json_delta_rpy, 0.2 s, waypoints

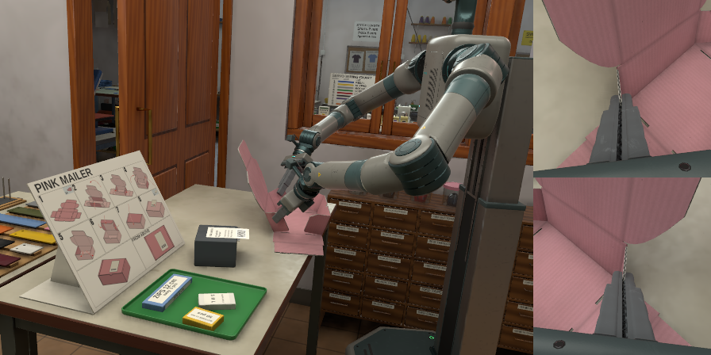R 576 -160 65, 40 58 -71, 59 -76 -29, 2. L 574 134 64, 40 -59 -70, -59 -76 29, 2. Base. Camera 565 1508 535, 4 -97 -24, -100 -5 6

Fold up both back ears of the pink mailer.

{"right": {"position": {"x": -4.9, "y": 6.4, "z": -1.5}, "rotation": {"roll": -4.0, "pitch": -1.4, "yaw": -7.4}, "grip": 0.00}, "left": {"position": {"x": -4.3, "y": -3.9, "z": -0.5}, "rotation": {"roll": 3.4, "pitch": -1.4, "yaw": 6.0}, "grip": 0.00}, "base": {"forward": -0.2, "left": 0.0, "turn_left": 0.0}}
